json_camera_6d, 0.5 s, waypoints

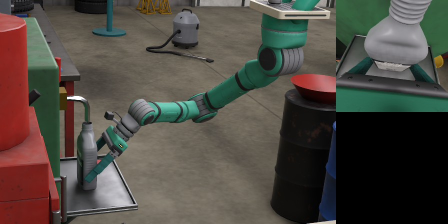R -280 197 1907, -70 71 4, -30 -34 89, 116. Camera 900, 6 -94 -34
{"arm": {"position": [-0.280, 0.197, 1.907], "rotation": [-0.650, -0.611, -0.452, -0.300, -0.340, 0.891], "gripper": 0.116}}

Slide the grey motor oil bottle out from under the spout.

{"arm": {"position": [-0.227, 0.207, 1.888], "rotation": [-0.649, -0.612, -0.453, -0.301, -0.340, 0.891], "gripper": 0.106}}
